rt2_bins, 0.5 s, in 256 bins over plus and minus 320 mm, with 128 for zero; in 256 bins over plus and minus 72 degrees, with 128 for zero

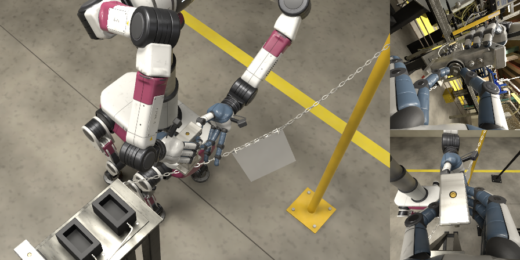R 445 -282 239, -1 79 -61, 100 6 6, 34, tips 0 -27 144, 23 25 146, 0 25 145, -23 25 146. L 443 -226 177, 9 -99 -6, -45 -9 89, 19, tips 0 19 145, 23 -100 132, 0 -18 147, -23 -100 132. Camera 1008 -914 1552, -36 43 -83, 73 68 4

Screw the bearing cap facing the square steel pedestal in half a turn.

0 128 128 128 128 128 128 215 128 128 128 128 128 128 128 128 128 128 128 128 128 128 128 131 92 126 251 128 119 122 128 132 132 128 139 119 128 132 131
